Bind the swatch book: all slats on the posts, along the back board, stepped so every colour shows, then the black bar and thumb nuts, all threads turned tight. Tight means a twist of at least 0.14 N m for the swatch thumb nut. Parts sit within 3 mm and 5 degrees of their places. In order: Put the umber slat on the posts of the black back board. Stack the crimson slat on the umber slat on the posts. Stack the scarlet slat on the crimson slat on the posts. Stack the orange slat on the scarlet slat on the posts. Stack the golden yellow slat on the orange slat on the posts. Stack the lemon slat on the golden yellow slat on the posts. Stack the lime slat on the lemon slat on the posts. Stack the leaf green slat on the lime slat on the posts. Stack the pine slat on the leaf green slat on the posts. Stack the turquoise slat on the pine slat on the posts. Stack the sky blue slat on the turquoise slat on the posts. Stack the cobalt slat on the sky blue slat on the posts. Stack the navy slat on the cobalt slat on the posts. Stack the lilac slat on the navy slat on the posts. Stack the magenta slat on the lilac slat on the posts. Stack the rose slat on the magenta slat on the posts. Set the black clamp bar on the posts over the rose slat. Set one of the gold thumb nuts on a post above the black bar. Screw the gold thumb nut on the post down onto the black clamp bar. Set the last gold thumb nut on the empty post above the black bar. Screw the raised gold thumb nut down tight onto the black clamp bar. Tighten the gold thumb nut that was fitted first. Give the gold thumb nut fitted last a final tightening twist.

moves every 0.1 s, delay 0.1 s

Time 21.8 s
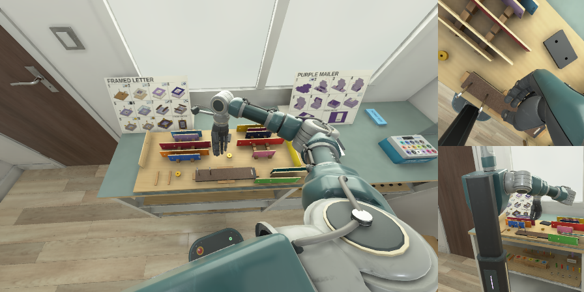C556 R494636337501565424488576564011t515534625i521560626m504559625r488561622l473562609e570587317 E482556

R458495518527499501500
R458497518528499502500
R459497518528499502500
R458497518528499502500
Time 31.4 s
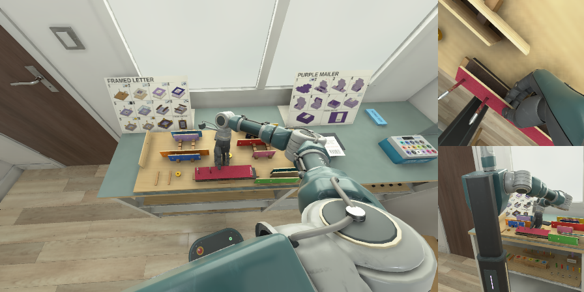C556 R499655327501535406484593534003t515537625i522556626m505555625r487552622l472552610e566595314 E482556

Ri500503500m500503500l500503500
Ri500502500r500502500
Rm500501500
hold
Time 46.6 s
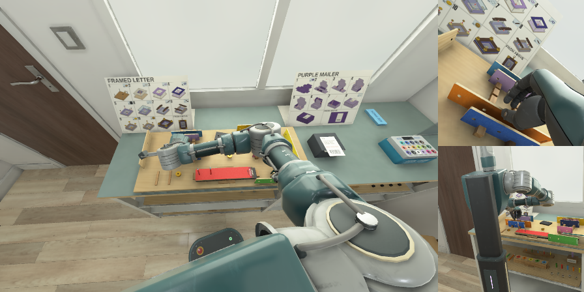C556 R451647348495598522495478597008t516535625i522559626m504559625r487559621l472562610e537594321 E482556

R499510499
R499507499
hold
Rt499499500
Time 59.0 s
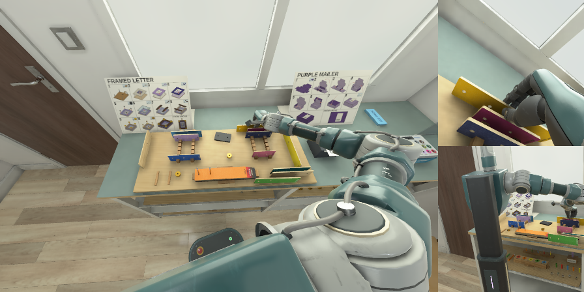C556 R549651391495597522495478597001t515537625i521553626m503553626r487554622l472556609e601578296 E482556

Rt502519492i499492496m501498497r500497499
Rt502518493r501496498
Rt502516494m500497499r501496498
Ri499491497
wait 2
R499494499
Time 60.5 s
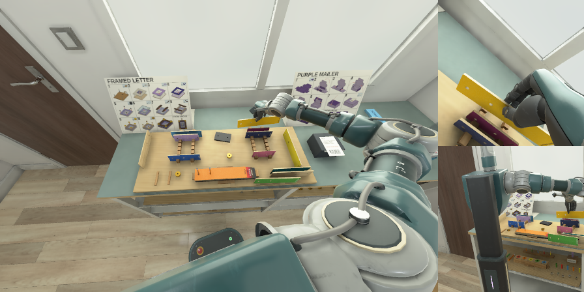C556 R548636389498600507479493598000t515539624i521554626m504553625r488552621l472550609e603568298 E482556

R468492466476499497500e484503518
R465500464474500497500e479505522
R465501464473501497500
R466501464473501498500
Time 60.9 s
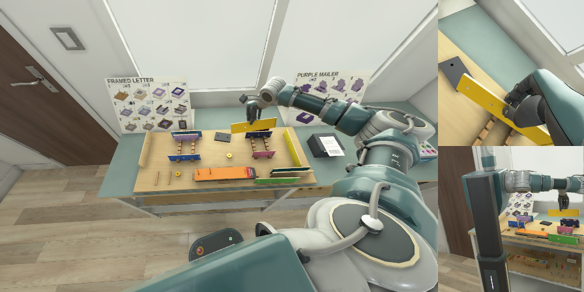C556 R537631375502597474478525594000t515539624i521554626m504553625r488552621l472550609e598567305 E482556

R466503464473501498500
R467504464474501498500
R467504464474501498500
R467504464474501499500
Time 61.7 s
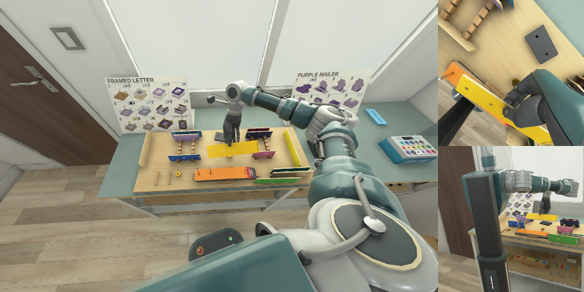C556 R509632343504551414483585549000t515539624i522553626m504554625r487553621l472550609e574577319 E482556

R473506468478500500500
R479507475483500500500
R486507484489500500500
R493504492
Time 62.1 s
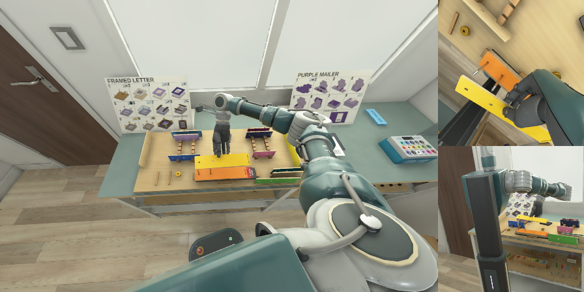C556 R498634329503521402483597520000t515539624i522553626m504554625r487553621l472550609e564584321 E482556

R498501496
hold
R500500499500501500500
hold
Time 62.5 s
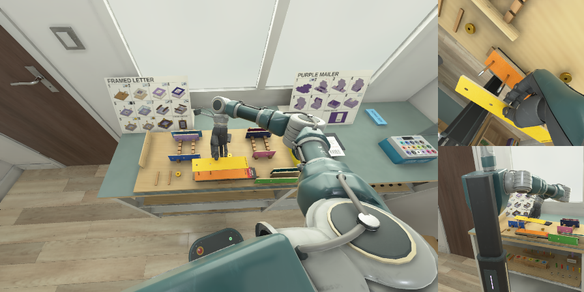C556 R496635327503516401483597516000t515539624i522553626m504554625r487553621l472550609e562585321 E482556

hold
R500502499501501498500
R500504498503502496500
R500506498504504494500
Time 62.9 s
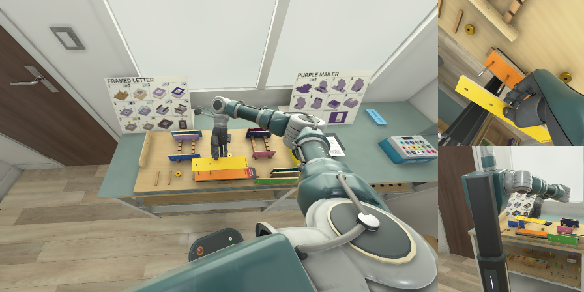C556 R496635327502517401484597516000t515539624i522553626m504554625r487553621l472550609e563585321 E482556

R499508498504505493500
R499509499503503494500
R499509498503502497500
R499509499503501499500
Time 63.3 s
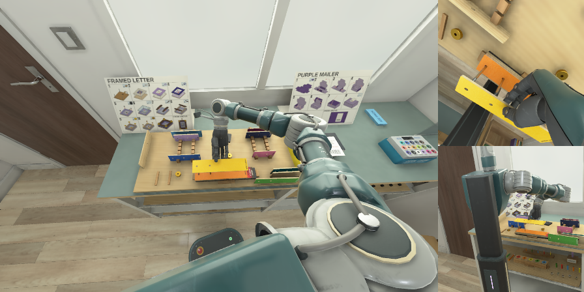C556 R496639327499521402493597521000t515539624i522553626m504554625r487553621l472550609e563585321 E482556

R500508498m500499500
R499507498502500500500
R499505499
hold
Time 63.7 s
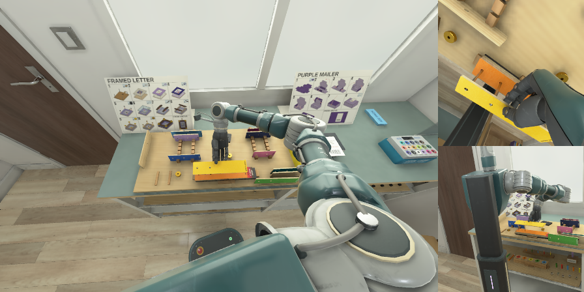C556 R496643327498525403494597525000t515539624i522553626m504554625r487553621l472550609e563586320 E482556

hold
hold
R500502498502500500500
R500506498504499499500
R500510498507499499500
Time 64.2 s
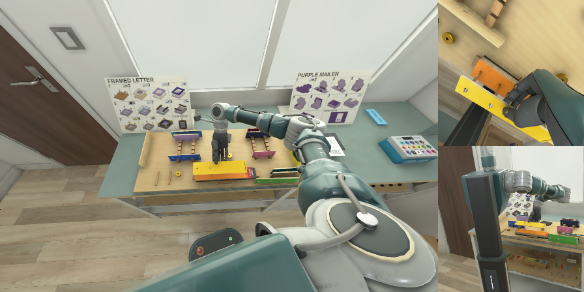C556 R496644327498526403494596526000t515539624i522553626m504554625r487553621l472550609e564587320 E482556

R499513499509499499500
R499515498509500500500
R499514498507500500500
R500511498505500500500
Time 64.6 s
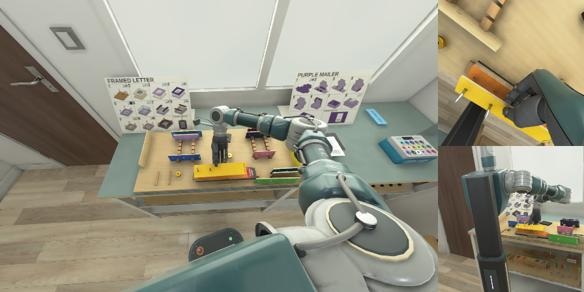C556 R496649327499537407495593537000t515539624i522553626m504554625r487553621l472550609e565587319 E482556

R500507499504500500500t500512496i499493497m500499500
R500503499t500504499i500498499r500499500
Rt500499500i500501500m500501500r500501500l500501500
R499500499t500499500i500501500m500502500r500502500l500502500
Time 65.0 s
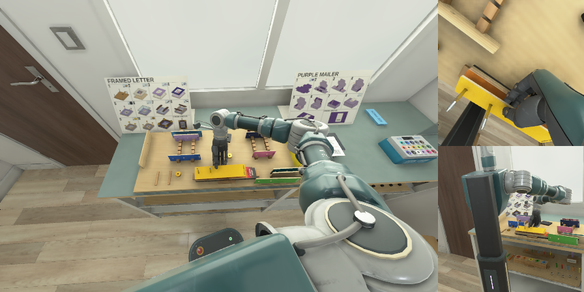C556 R496653327499542409495591542000t515539624i522554626m504554625r487553621l472550609e566588319 E482556

Rt500499500i500502500m500503500r500502500l500503500
Rt500498500i500502500m500503500r500503500l500503500
Rt500497500i500503500r500503500l500503500
Rt500498500
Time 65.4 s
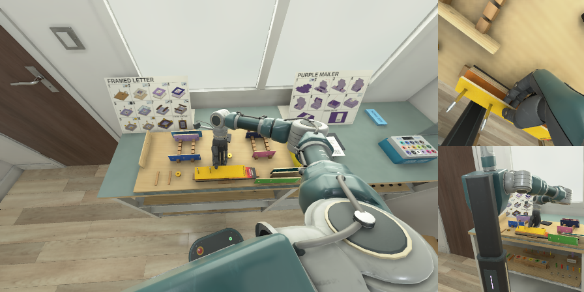C556 R496653327499542409495591542005t515537625i522556626m504557625r487556622l472553609e566588319 E482556

hold
hold
hold
hold
R499499503
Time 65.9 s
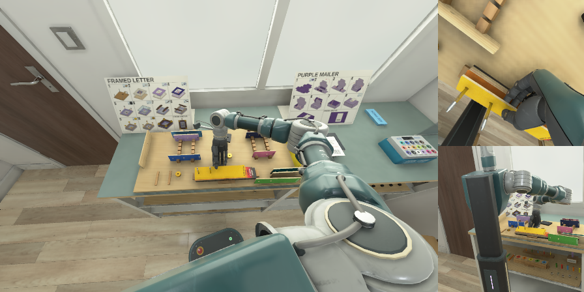C556 R496653327499542409495591542008t515535625i522559626m504558625r487558622l472555609e566588319 E482556

R499496507t500499500i500501500m500502500r500502500l500502500e497495504
R499487511503503500500t500497500i500503500m500503500r500504500l500507500
R501477513506507499500i499503500r500503500l500507500
R506464510510512499500l500506500
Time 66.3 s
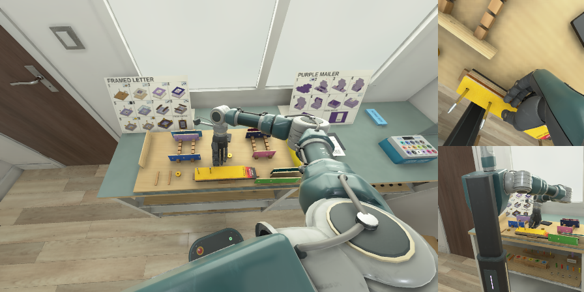C556 R496650331497544410496589544012t515533625i522561626m504561625r487561622l472559609e566586320 E482556

R513457506514515498500
R528466507516518497500l500502500
R542482508517520496500i500499499
R551492510517520494500
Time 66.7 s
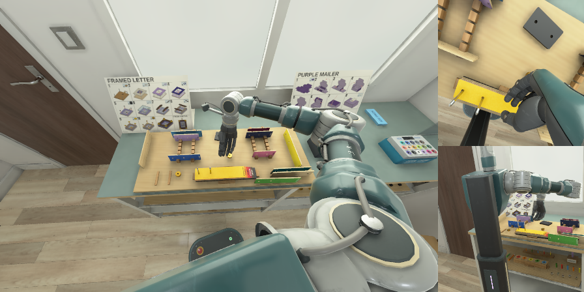C556 R504636336479562425511578561014t515532625i521562626m504561625r487562622l472564609e580577317 E482556

R554496510516520493500
R555497510516520492500
R556496509515520491500e534477468
R555496509515519490500
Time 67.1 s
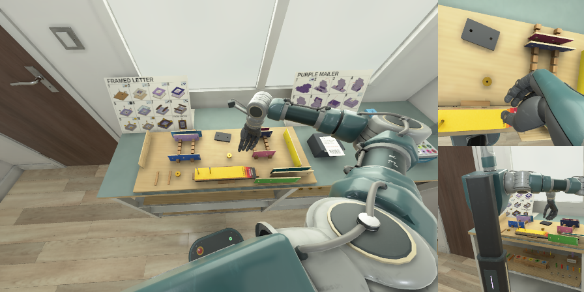C556 R527634342467581451539559571014t515532625i521561625m504561625r487562622l472564609e599568303 E482556

R554497509514519489500
R553499508513520487500
R553500509512520486500
R552501510511520485500
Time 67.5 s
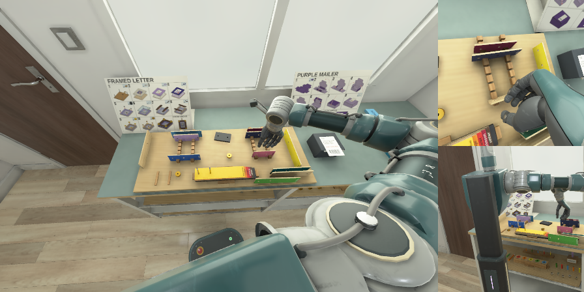C556 R550634347472593478567536565014t515532625i521561625m504561625r487562622l472564609e609561292 E482556

R551501510510520485500
R551500510509520485500
R550500510508520484500
R545504510507518485500
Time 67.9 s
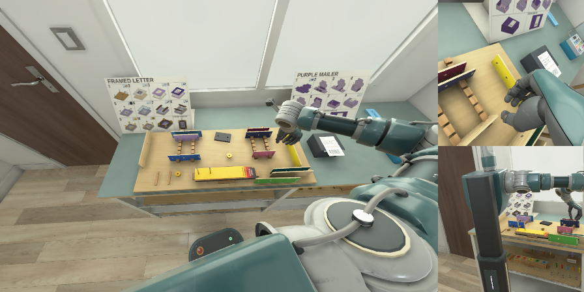C556 R573635353489599498589511545014t515532625i521561625m504561625r487562622l472564609e612558287 E482556

R538510509506515486500
R530518507504512489500
R521522505502509492500
R513519502501506495500
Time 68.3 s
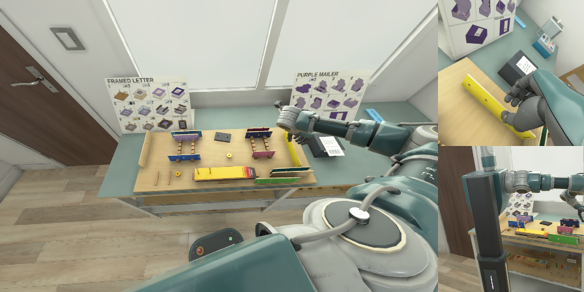C556 R590640357507600505596492525014t515532625i521561625m504561625r487562622l472564609e610561289 E482556

R507512501501503497500
R503505499501501498500
hold
hold
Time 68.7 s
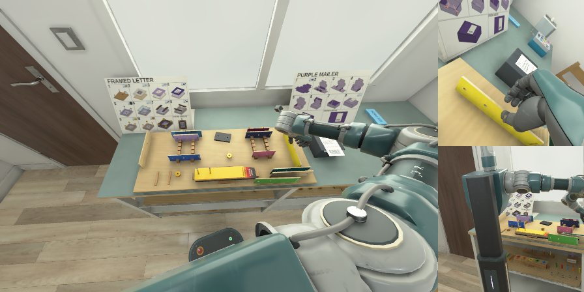C556 R593645358511599506597488521014t515532625i521561625m504561625r487562622l472564609e609565291 E482556

hold
R500501500
R500502501501500500500e498498504
R500505501
R500507501
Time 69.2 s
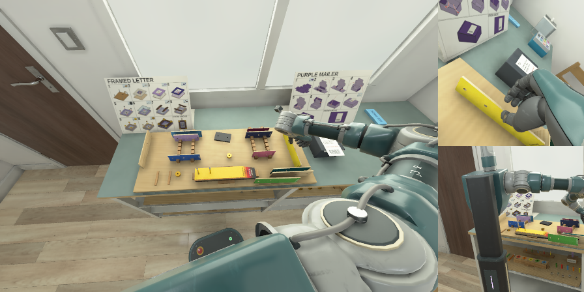C556 R593646358512599506597487521014t515532625i521561625m504561625r487562622l472564609e608564292 E482556

R500510499
R500511499
R499510499
R499507498
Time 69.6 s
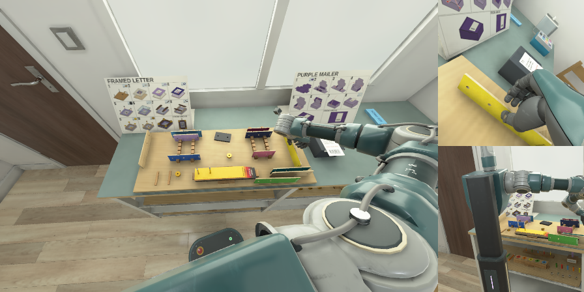C556 R594650359511599507597487521014t515532625i521561625m504561625r487562622l472564609e607566293 E482556

R500503498
hold
hold
R499499499t500504500i500498500m500497500r500497500l500498500
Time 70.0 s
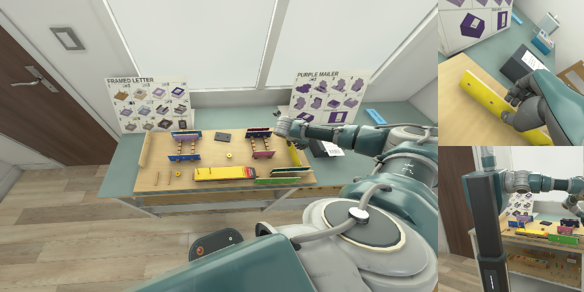C556 R594652359511599507597487521014t515532625i521561625m504561625r487562622l472564609e607566293 E482556

Rt500506500i500496500m500495500r500495500l500496500
Rt500506500m500495500r500495500l500496500
Rt500505500i500496500m500495500r500495500l501496500
Rt500505500i500496500m500495500r500495500l501496500
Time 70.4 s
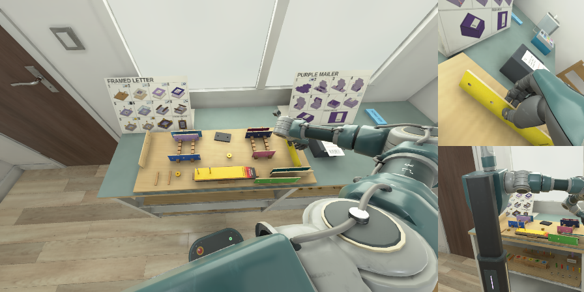C556 R594652359511599507597487521004t515538625i521557625m504556625r487557622l472560609e607567293 E482556

Rt500502500i500499500m500497500r500495500l500495500
Rt501507497i500498499m500499499l500495500
Rt501513495i499495498m500498498
Rt502516494i499492497m500497498
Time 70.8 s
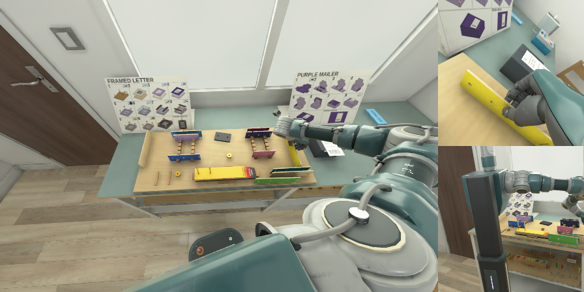C556 R594652359511599507597488521001t515540625i521557625m504554626r487551622l472554609e607566293 E482556

Rt501514494r501497499
Rt501514495i500491497m501496498l500499500
Rm501495498
hold
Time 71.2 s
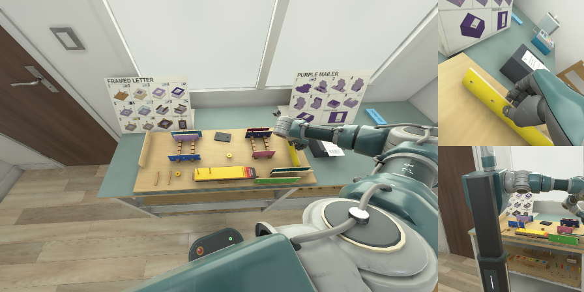C556 R594652359511599507597487521000t516541624i521556625m504554625r488550622l472553609e607567293 E482556

Rm500496498
R499494499
R499487499
R500476499500500502500
R499467498500499503500
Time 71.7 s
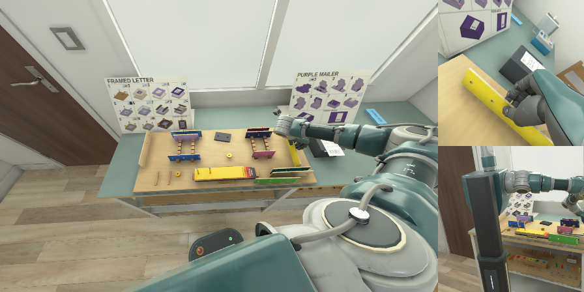C556 R593650359511599507597487521000t516541624i521556625m504553625r488550622l472552609e607566293 E482556

R493459495499495506500
R483457493498491509500
R473470490496486513500
R465487487494483516500
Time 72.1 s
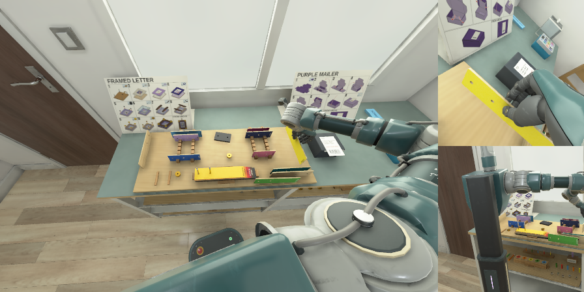C556 R590634357502600506596496528000t516541624i521556625m504553625r488550622l472552609e612558286 E482556

R461497487493481518500
R459500487492481518500
R459501486491481517500
R459501486490481516500
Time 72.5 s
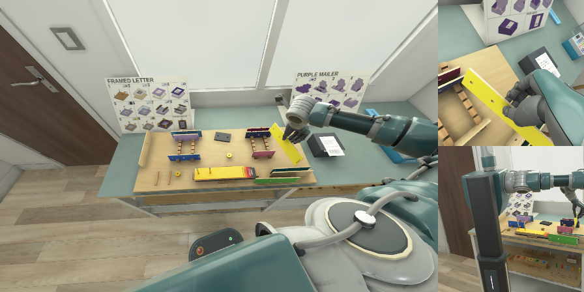C556 R573631352478597493583522551000t516541624i521556625m504553625r488550622l472552609e615554282 E482556

R458501486489481516500
R457501487488482516500
R457502487487482515500
R457502488487481514500
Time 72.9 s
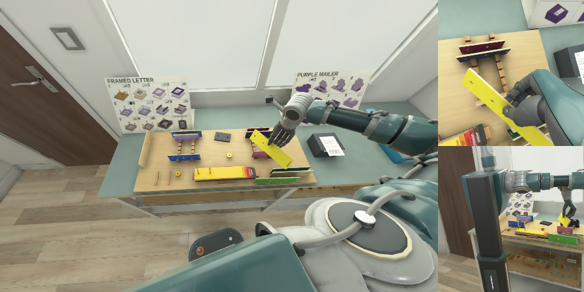C556 R555631346462587469558549565000t516541624i521556625m504553625r488550622l472552609e613556285 E482556

R456502488486481513500e485514524
R456502488485481512500e481514528
R456502489485481511500
R455502489484482510500
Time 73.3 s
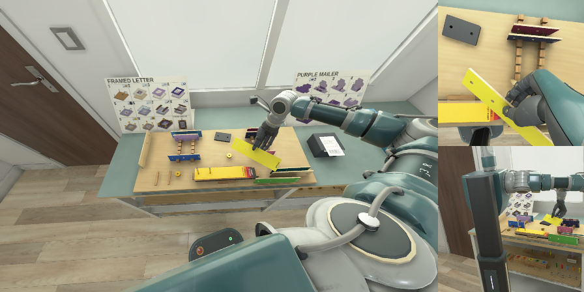C556 R536632340459570441528571565000t516541624i521556625m504553625r488550622l472552609e607562295 E482556

R455501488483482509500t500515494i499490496m500497499
R455502487483481508500
R455502487483481507500
R456502487482481506500
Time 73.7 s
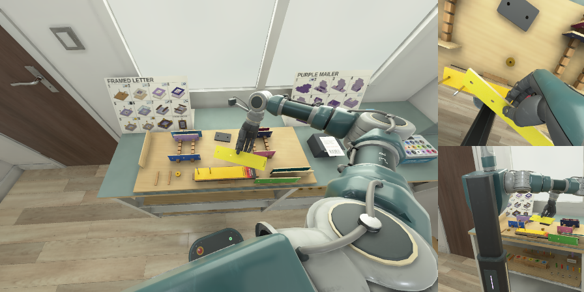C556 R518632334471547417501587549000t515541624i521556625m504553625r488550622l472552609e593571308 E482556

R458504487483482504500
R462506488485484503500
R471506490489488502500
R481505493493493501500
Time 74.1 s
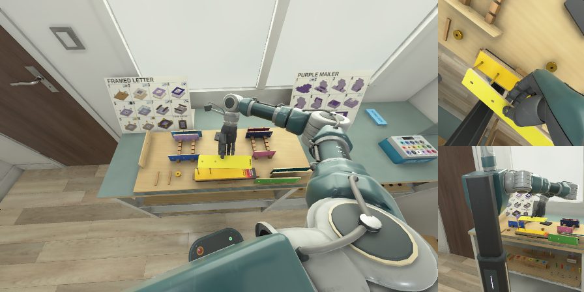C556 R501633328493523403485596523000t515541624i521556625m504553625r488550622l472552609e572581319 E482556

R492503496497497500500
R498501498499499500500
hold
hold
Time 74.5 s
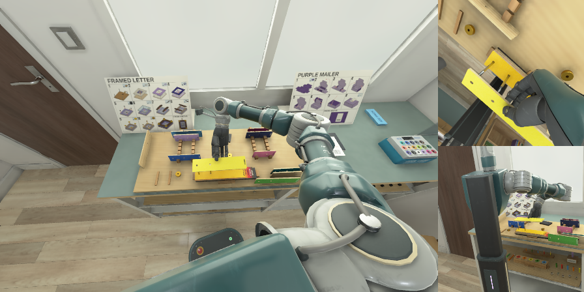C556 R497635327499516401483597515000t515541624i521556625m504553625r488550622l472552609e565584321 E482556

R499503499501500501500t499514494e500498501
R499507499502500502500
R499510499503500503500
R499511498503500503500
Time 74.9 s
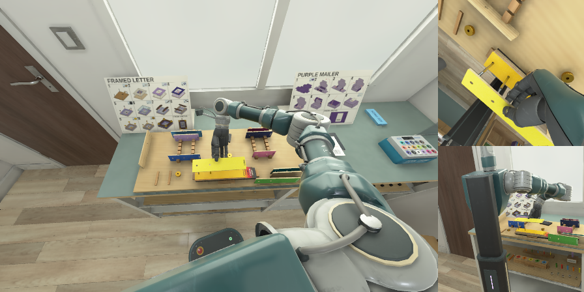C556 R496636327499517401481597517000t515541624i521556625m504553625r488550622l472552609e565583321 E482556

R499511498503500502500
R499510498503500500500
R499508499
R499506499502500500500
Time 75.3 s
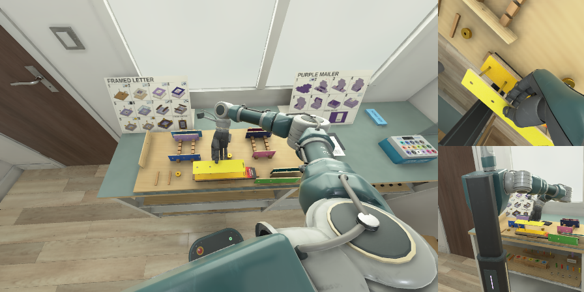C556 R496641327499521402479596521000t515540624i521556625m504553625r488550622l472552609e565585320 E482556

R500504499
hold
hold
hold
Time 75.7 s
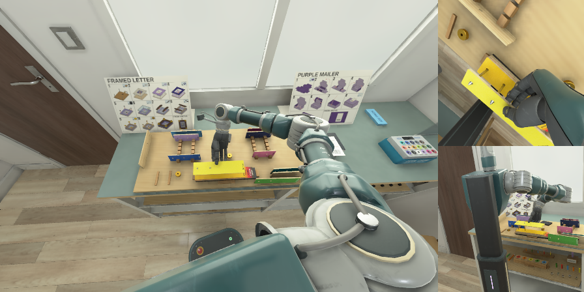C556 R496643327499522403479595522000t515540624i521556625m504553625r488550622l472552609e565586320 E482556

R499502498502500500500
R499506498505500500500
R499512497508501500500
R499515497511501500500
R499514497510500500500
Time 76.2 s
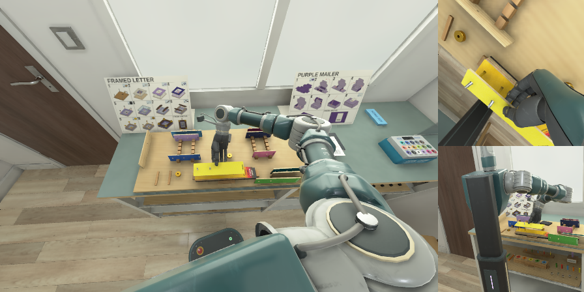C556 R496646327498529404479593528000t515540624i521556625m504553625r488550622l472552609e567586319 E482556

R500510498507500500500t500511497i500493498m501498499r500499499
R500505499t500504499i500498499m500499500r500499500
R499501499t500499500i500501500m500501500r500501500
Ri500501500r500501500l500502500
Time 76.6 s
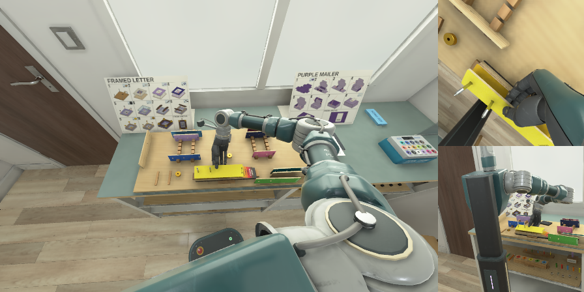C556 R496651326498538408479590538000t515540624i521556625m504553625r488551622l472552609e569586318 E482556

Rt500499500i500502500m500502500r500502500l500503500
Rt500498500i500502500m500503500r500503500l500503500
Ri500502500l500503500
hold
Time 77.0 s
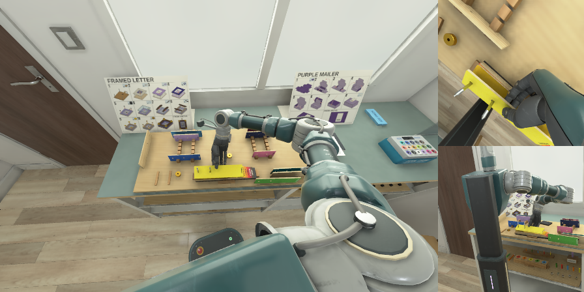C556 R496651326498538408479590538004t515538624i521558625m504556625r488553622l472555609e569586318 E482556

Rl500501500
hold
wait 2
R500499503
R499497508
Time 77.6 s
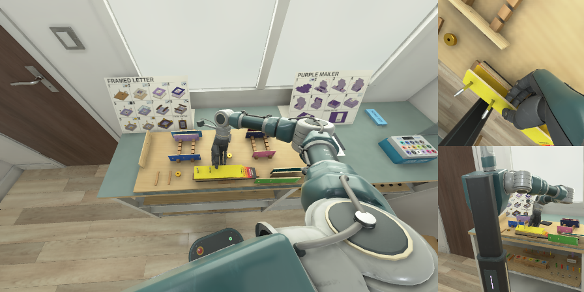C556 R496651326498538408479590538007t515537624i521560625m504557625r488554622l472557609e569586318 E482556

R499487512
R499474513
R500456510m500501500r500501500e503479508
R500445505t500499500i500499500r500505500l500504500
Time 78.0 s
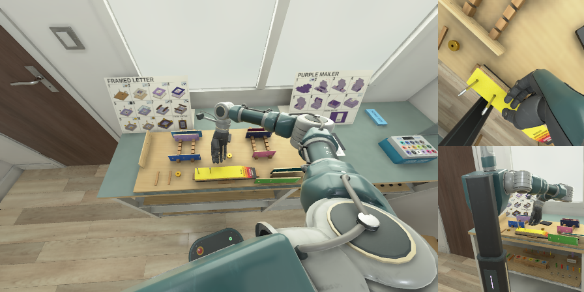C556 R496643332498538408479590538007t515537624i521560625m504557625r488554622l472557609e567584320 E482556

R500450503m500501500l500505500
R500464501500500499500t500499500
R499481500t500499500
R499493500
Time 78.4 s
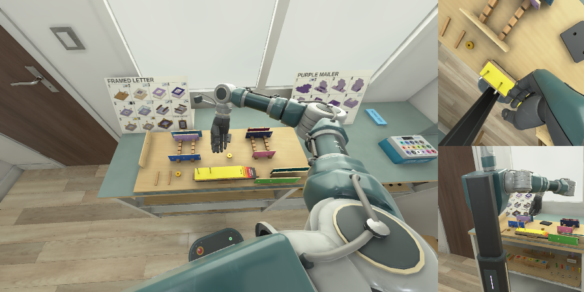C556 R496625334498539408479590539008t515536624i521559625m504558625r488559622l472561609e570576322 E482556

R499499499
hold
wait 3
R499501498
hold
